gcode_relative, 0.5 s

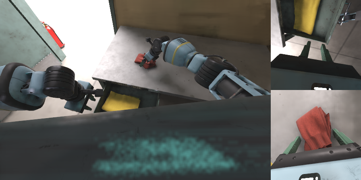R 685 -149 823, 33 27 -90, 65 -76 2, 110. L 335 176 932, 9 -3 -100, -93 34 -10, 35. Base. Camera 131 -7 1379, 49 -6 -87, -11 -99 0

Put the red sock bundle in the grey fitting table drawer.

T1 G91 G1 X0.0 Y0.0 Z-5.5 A0.0 B0.0 C0.0 S69.6
